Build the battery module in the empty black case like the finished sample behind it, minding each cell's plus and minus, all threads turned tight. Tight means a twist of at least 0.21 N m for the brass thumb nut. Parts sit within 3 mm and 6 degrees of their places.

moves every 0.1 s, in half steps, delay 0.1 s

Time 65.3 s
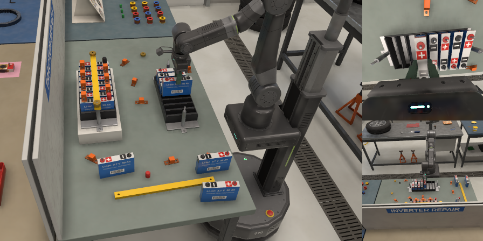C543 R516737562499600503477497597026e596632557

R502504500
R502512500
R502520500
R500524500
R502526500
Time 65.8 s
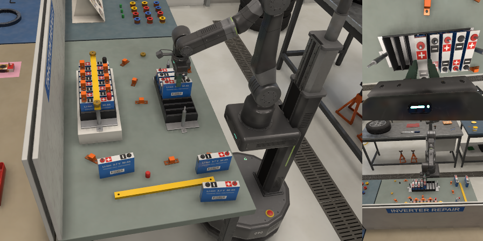C543 R516741562499600503477497597026e594632557

R502528500
R502526500
R502520500
R502516500
R502514500
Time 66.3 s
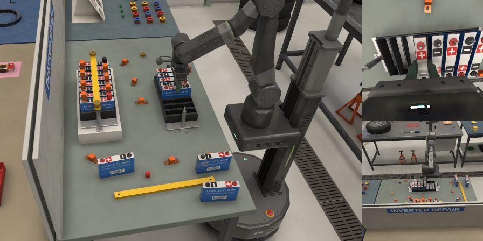C543 R516749562499600503477497597026e589633556

R502508500
hold
hold
R502504500500500500510
R502504500500500500504
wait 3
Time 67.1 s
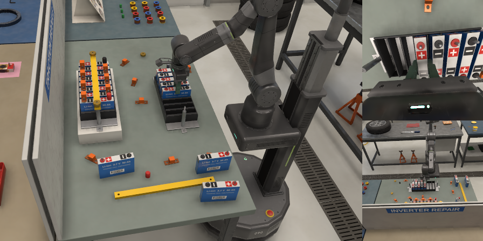C543 R516750562500600503477497597031e587633556

hold
hold
hold
R502488500
R502466500
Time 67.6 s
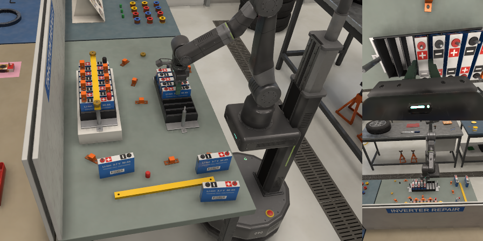C543 R516751562500600503477497597030e587633556

R505446488
R513434469
R523442441500498500510
R534464412
R541484394
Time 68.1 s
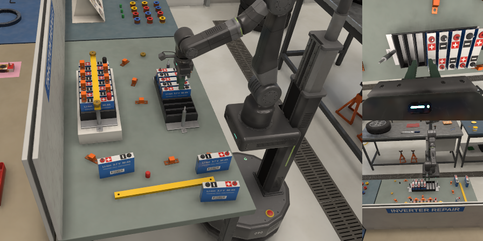C543 R519737552499600503477497597030e598631556

R543496388
R543504386
R543506388496500500500
R545506388
R545506388
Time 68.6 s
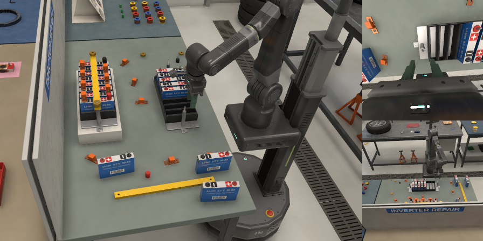C543 R531736522499600502477497597040e604631554

R543506386498500498500
R543506386
R543508388
R543506388496500500500
R541508388
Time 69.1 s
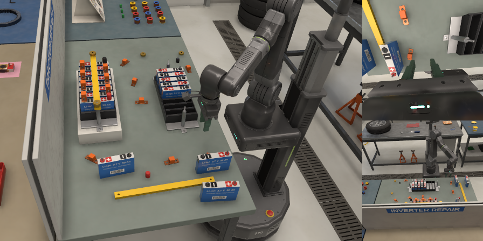C543 R543738492499600502477498597040e602632546

R541510390
R536516406498500498500
R525524437
R513522467
R503510488
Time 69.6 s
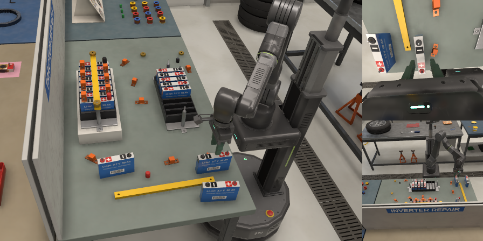C543 R552742468500600501477499597040e600635532

hold
R500500502
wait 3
R498500504
hold
hold
